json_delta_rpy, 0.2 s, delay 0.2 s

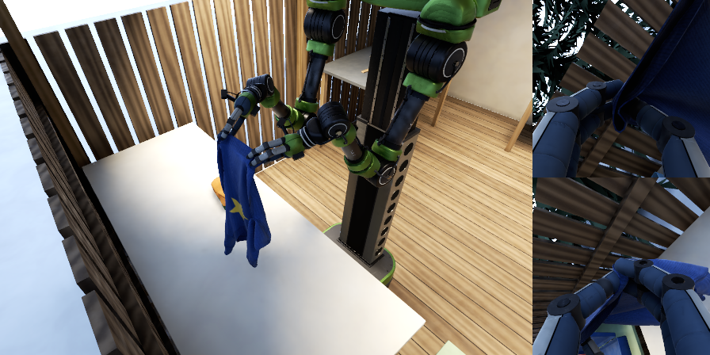R 650 -59 594, 85 24 -47, -26 -59 -77, 0, tips 0 -3 145, 12 3 146, -12 6 148. L 649 90 591, 96 -26 -9, -21 -47 -86, 0, tips 0 3 146, 12 -5 147, -12 -6 147. Base. Camera 1019 673 1134, -43 -62 -66, -79 61 -5

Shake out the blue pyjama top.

{}
